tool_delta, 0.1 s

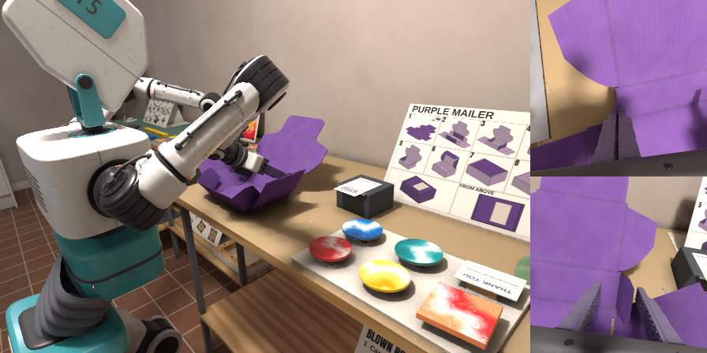R 18 379 1005, 65 57 50, 61 0 -79, 60. L -97 397 1184, 36 92 15, 54 -8 -84, 2. Base. Camera 460, -3 35 94, 100 8 0

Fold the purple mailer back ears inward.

R492493460502487502500 L500500500500501500498 B500500500
